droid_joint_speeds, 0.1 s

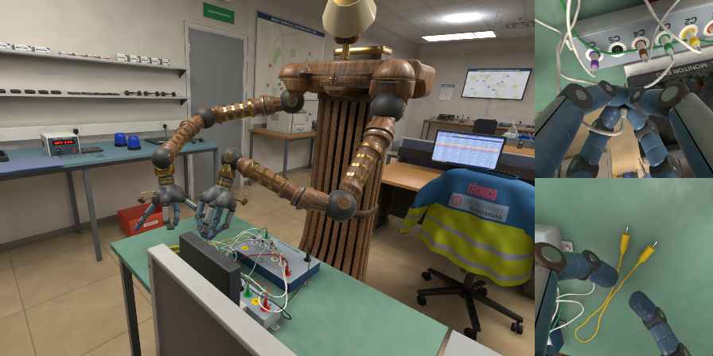R joints 50 78 -105 84 89 -66 166, 734 -286 109, 0 21 -98, -67 -72 -16, 25, tips 0 -22 163, 146 0 158, 0 22 163, -146 0 158. L joints 9 42 -63 96 17 -102 0, 711 -79 158, 40 4 -91, -50 84 -19, 6, tips 0 11 178, 11 2 178, 1 -14 179, -14 0 178. Torso joints 398. Base. Camera 1219 665 661, -70 -65 -30, -69 72 5

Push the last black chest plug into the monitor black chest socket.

[-0.09, 0.00, -0.10, -0.04, -0.20, -0.02, 0.19, 0.88, 0.000, 0.000, 0.000, 0.000, 0.000, 0.000, 0.000, 0.000, 0.000, 0.000, 0.000, 0.000, -0.10, 0.01, 0.16, -0.18, 0.13, -0.01, 0.16, 1.00, 0.000, 0.000, 0.000, 0.000, 0.000, 0.000, 0.000, 0.000, 0.000, 0.000, 0.000, 0.000, 0.000, 0.000, 0.000, 0.00]
